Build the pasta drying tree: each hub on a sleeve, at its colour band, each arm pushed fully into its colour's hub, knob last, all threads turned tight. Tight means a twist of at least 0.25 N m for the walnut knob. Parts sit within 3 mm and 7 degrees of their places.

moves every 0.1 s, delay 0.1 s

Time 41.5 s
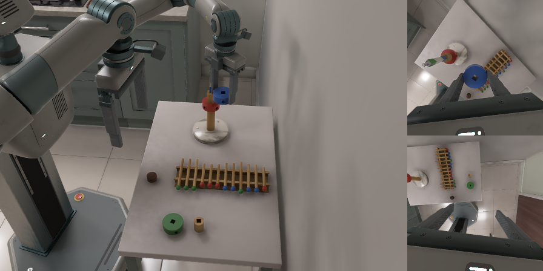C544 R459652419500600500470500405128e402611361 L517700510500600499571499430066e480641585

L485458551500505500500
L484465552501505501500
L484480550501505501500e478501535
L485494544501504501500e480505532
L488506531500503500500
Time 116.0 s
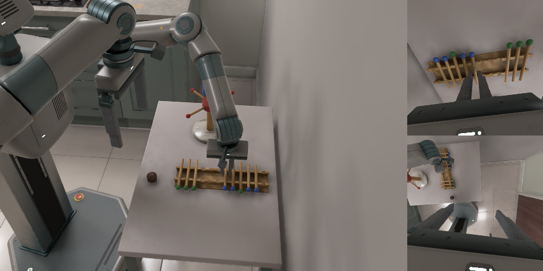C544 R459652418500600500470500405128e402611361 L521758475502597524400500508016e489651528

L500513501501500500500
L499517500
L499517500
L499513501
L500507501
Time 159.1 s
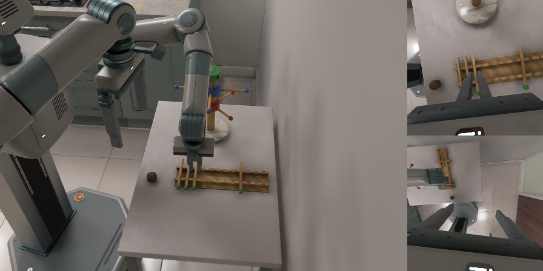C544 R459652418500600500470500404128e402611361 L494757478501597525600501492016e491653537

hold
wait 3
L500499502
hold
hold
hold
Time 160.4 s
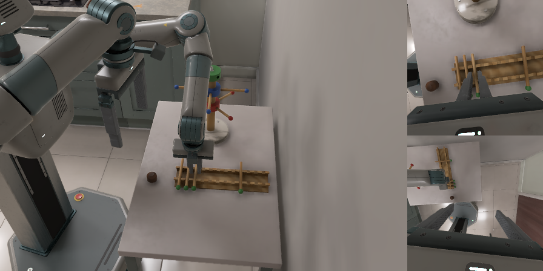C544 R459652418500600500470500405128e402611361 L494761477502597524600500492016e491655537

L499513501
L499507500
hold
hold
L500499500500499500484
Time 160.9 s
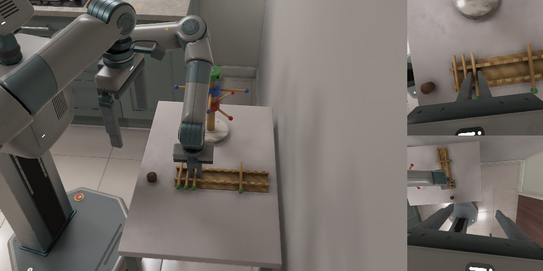C544 R459652418500600500470500404128e402611361 L494766477502597524600500492016e492659536

hold
hold
L499499501
L499498501
L499494501
L499488501
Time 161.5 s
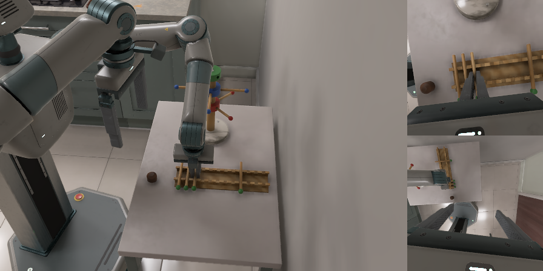C544 R459652418500600500470500404128e402611361 L494765477502597524600500493008e492659536

L501476503
L505465506
L514455513500497500500
L521451520500493500500e495474524
L528449525500487500500e494474527
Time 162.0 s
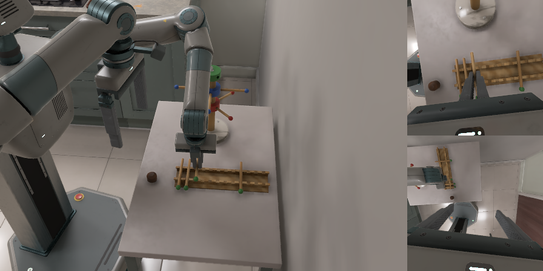C544 R459652418500600500470500404128e402611361 L497753480502597524600500494008e491653540

L531450528500482500500e493476527
L533452529500479500500e493480525
L533453529500479500500
L534453530501479500500
L534453530501479500500
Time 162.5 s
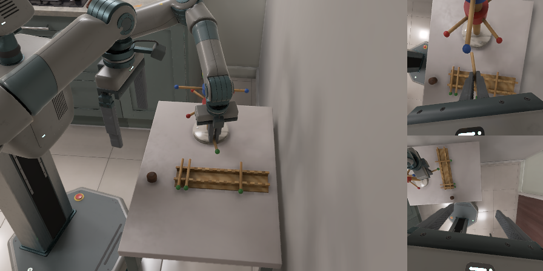C544 R459652418500600500470500405128e402611361 L510734490496597523598500519008e488642553

L532452530501479500500
L530451530500479500500
L526450532500479500500
L521451534500479499500
L512458535501482499500e490484516
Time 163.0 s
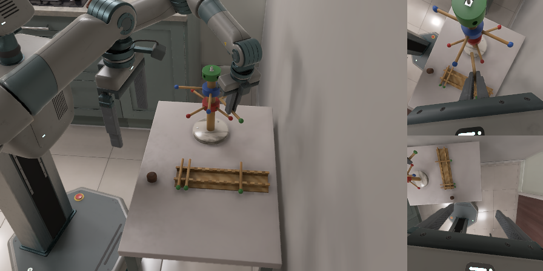C544 R459652418500600500470500404128e402611361 L525711505487597520586501551008e485636560

L504467534501486500500
L497479528
L493489520
hold
L496499504
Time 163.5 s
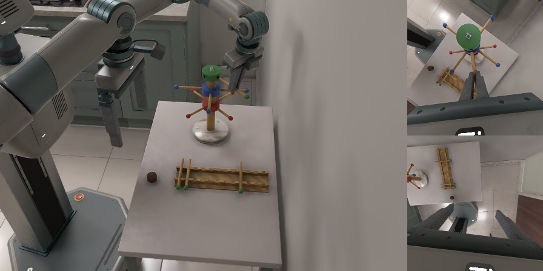C544 R459652419500600500470500404128e402611361 L526700517484597518577500564008e481630569

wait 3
L498499500
hold
L498499499
hold
hold
L497499500500499499500
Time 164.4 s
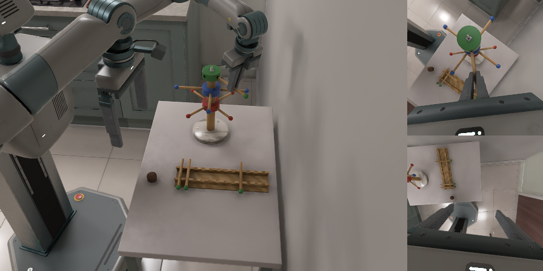C544 R459652419500600500470500404128e402611361 L525700518484597518577500564008e480630570

L496499501
L495499503
L495499505500500500500
L494499507501500501500
L493500508502500502500
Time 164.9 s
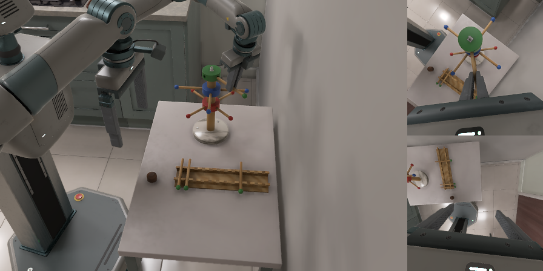C544 R459652419500600500470500404128e402611361 L524700518485597518576500565008e480630571

L491500510
L489500513
L487500515
L485501517
L487500515501499502500
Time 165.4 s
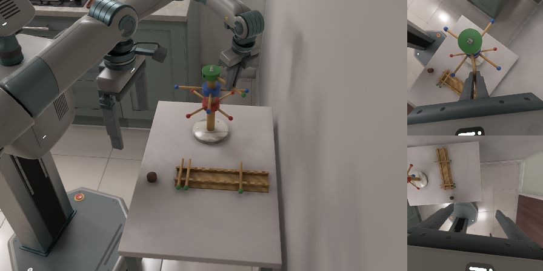C544 R460652418500600500470500405128e401611361 L523700520485597519577500564008e479629574

L489501513502499502500
L491501510503499503500
L491501510
hold
hold
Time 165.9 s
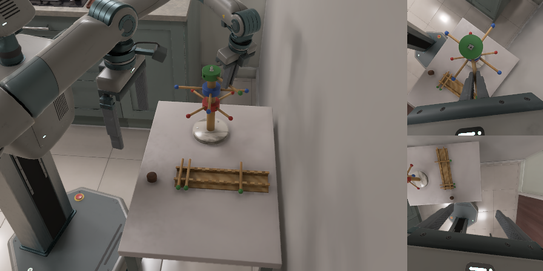C544 R460652418500600500470500405128e401611361 L521700522484597519577500564008e478629577

L495500505501499501500
L498499500499499500500
hold
L498500500500500500510
L497500501500500500508
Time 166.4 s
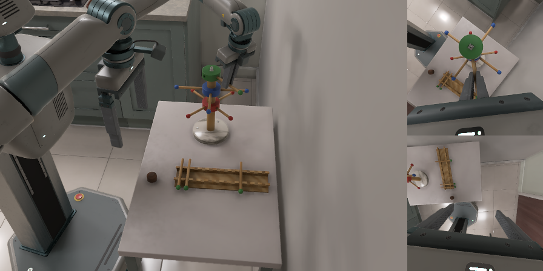C544 R459652419500600500470500404128e402611361 L521700522485597518576500564008e478629577

hold
hold
L500499499
L500495499
L500489498
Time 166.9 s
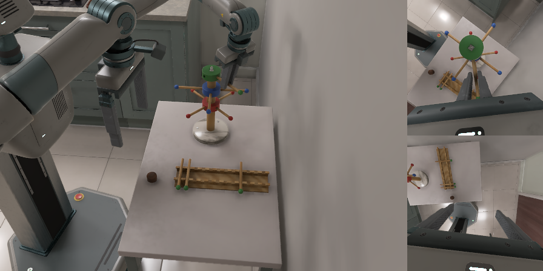C544 R459652419500600500470500404128e402611362 L521700522485597518577500564016e478630577

L500481493
L498477486e500488481
L491484474501502500500
L484497463501505500500
L477516457500510500500
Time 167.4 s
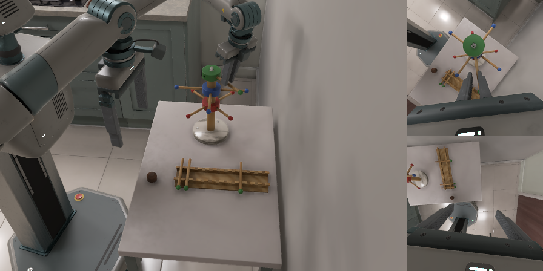C544 R459652419500600500470500404128e402611361 L521694519485597518577500564016e477626573

L474531458500514500500
L472542463500516500500
L472547466500516500500e512515477
L472550469499515500500e512517478
L472552471499516500500e513519477
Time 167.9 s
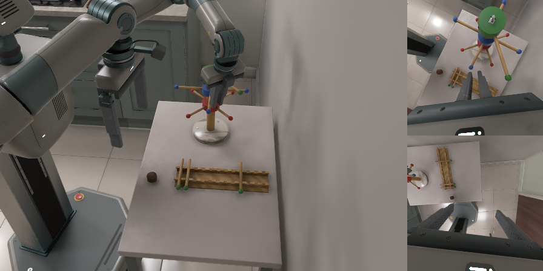C544 R459652418500600500470500405128e402611361 L510706500489597522588499548016e481629562

L473553473499516500500e513522476
L473553474500516500500e513524474
L473553475500516500500e512526472
L473553475499516500500e511526470
L473554476499516500500
